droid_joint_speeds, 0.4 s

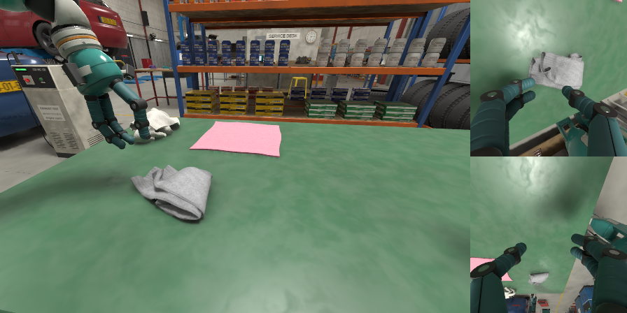R joints 72 94 -62 113 113 -74 -147, 392 -314 988, -1 30 -96, -100 -2 0, 70, tips 0 -44 145, 12 43 147, -12 43 147. L joints 81 67 -75 83 -65 74 -74, 503 238 928, -9 -37 -92, -21 -90 38, 42, tips 0 30 146, 12 -29 146, -12 -29 146. Torso joints 478. Base. Head 6 29. Camera 199 9 1059, 87 9 -48, 10 -99 0

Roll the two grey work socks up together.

[0.00, 0.00, 0.00, 0.00, 0.00, 0.00, 0.00, 0.44, 0.000, 0.000, 0.000, 0.000, 0.000, 0.000, 0.000, 0.000, 0.000, 0.22, -0.07, -0.11, 0.28, -0.31, 0.02, 0.55, 0.67, 0.000, 0.000, 0.000, 0.000, 0.000, 0.000, 0.000, 0.000, 0.000, 0.000, 0.000, 0.000, 0.000, 0.00, 0.00]
